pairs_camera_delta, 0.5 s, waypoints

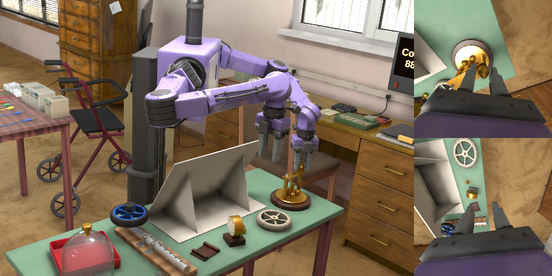R 188 50 1486, -6 93 35, 71 29 -65, 42. L 362 109 1894, -5 93 35, 100 3 8, 32. Base. Camera 884, 6 -93 -35

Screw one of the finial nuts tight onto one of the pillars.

R: position x=+0 y=+0 z=+0 rotation rx=+0.0 ry=+0.0 rz=+0.1 | L: position x=+0 y=+1 z=+0 rotation rx=+1.1 ry=-16.3 rz=-6.0 grip=-19 | base forward=+0 left=+0 turn_left=+0.0
